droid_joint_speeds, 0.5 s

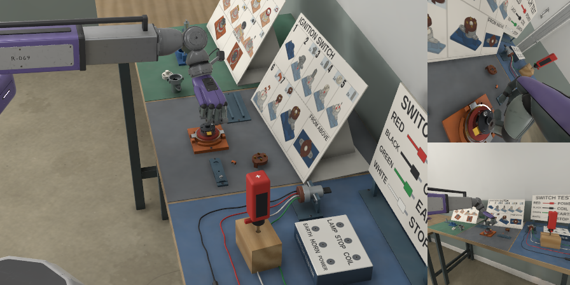R joints -25 84 167 -36 -81 73, 695 188 67, -13 -9 -99, 69 -72 -3, 2, tips 17 33 104, 18 63 104, 6 36 87, -9 31 78, -18 32 70. Torso joints 697. Base. Camera 1029 -1370 1153, -17 79 -58, 98 19 -3

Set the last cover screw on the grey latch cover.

[0.31, -0.04, -0.022, -0.04, 0.35, -0.63, 0.99, 0.000, 0.000, 0.000, 0.000, 0.000, 0.000, 0.000, 0.000, 0.000, 0.000, 0.000, 0.000, 0.000, 0.000, 0.000, 0.000, 0.000, 0.000, 0.000]
